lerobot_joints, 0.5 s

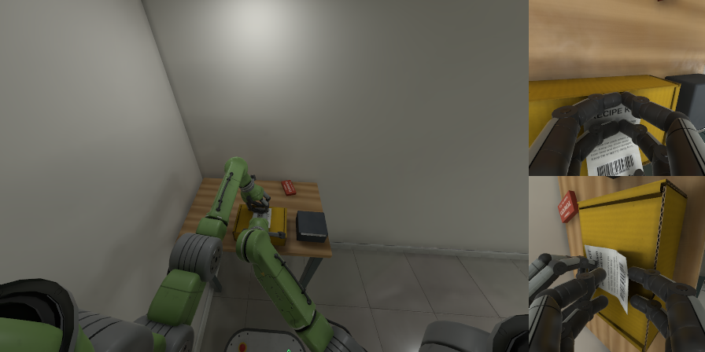R joints -46 -19 45 92 118 104 8, 484 43 970, 68 -1 -73, -73 1 -68, 23, tips 18 -19 146, 18 20 148, -18 24 146, -18 -19 146. L joints -7 7 71 21 62 -118 138, 577 41 951, -1 -38 -93, -4 -92 38, 0, tips 18 10 145, 18 -2 143, -18 -3 142, -18 9 146. Torso joints 753. Base. Camera 114 5 1604, 72 4 -70, 6 -100 0
{"right_j1.pos": -46.1, "right_j2.pos": -19.5, "right_j3.pos": 44.9, "right_j4.pos": 92.3, "right_j5.pos": 117.7, "right_j6.pos": 103.7, "right_j7.pos": 7.7, "right_grip.pos": 18, "right_thumb_x.pos": 18.3, "right_thumb_y.pos": -18.9, "right_thumb_z.pos": 146.3, "right_index_x.pos": 18.4, "right_index_y.pos": 19.8, "right_index_z.pos": 147.6, "right_middle_x.pos": -18.4, "right_middle_y.pos": 23.6, "right_middle_z.pos": 145.9, "right_ring_x.pos": -18.4, "right_ring_y.pos": -18.7, "right_ring_z.pos": 146.5, "left_j1.pos": -7.1, "left_j2.pos": 7.5, "left_j3.pos": 70.7, "left_j4.pos": 20.6, "left_j5.pos": 62.0, "left_j6.pos": -118.0, "left_j7.pos": 137.5, "left_grip.pos": 0, "left_thumb_x.pos": 18.5, "left_thumb_y.pos": 10.2, "left_thumb_z.pos": 145.4, "left_index_x.pos": 18.4, "left_index_y.pos": -2.3, "left_index_z.pos": 143.2, "left_middle_x.pos": -18.4, "left_middle_y.pos": -3.5, "left_middle_z.pos": 142.5, "left_ring_x.pos": -18.4, "left_ring_y.pos": 8.6, "left_ring_z.pos": 146.1, "t1.pos": 752.8, "forward.pos": 0.0, "left.pos": 0.0, "turn_left.pos": 0.0}

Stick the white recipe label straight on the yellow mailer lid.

{"right_j1.pos": -46.6, "right_j2.pos": -20.0, "right_j3.pos": 45.3, "right_j4.pos": 92.7, "right_j5.pos": 117.2, "right_j6.pos": 104.8, "right_j7.pos": 7.4, "right_grip.pos": 17, "right_thumb_x.pos": 18.3, "right_thumb_y.pos": -19.0, "right_thumb_z.pos": 146.3, "right_index_x.pos": 18.4, "right_index_y.pos": 18.4, "right_index_z.pos": 145.8, "right_middle_x.pos": -18.4, "right_middle_y.pos": 19.6, "right_middle_z.pos": 146.1, "right_ring_x.pos": -18.4, "right_ring_y.pos": -18.8, "right_ring_z.pos": 146.4, "left_j1.pos": -7.0, "left_j2.pos": 7.9, "left_j3.pos": 69.5, "left_j4.pos": 20.5, "left_j5.pos": 61.5, "left_j6.pos": -117.3, "left_j7.pos": 136.8, "left_grip.pos": 0, "left_thumb_x.pos": 18.5, "left_thumb_y.pos": 8.4, "left_thumb_z.pos": 144.4, "left_index_x.pos": 18.4, "left_index_y.pos": -4.5, "left_index_z.pos": 144.6, "left_middle_x.pos": -18.4, "left_middle_y.pos": -7.5, "left_middle_z.pos": 144.5, "left_ring_x.pos": -18.4, "left_ring_y.pos": 4.4, "left_ring_z.pos": 144.2, "t1.pos": 752.5, "forward.pos": -0.1, "left.pos": 0.1, "turn_left.pos": 0.0}
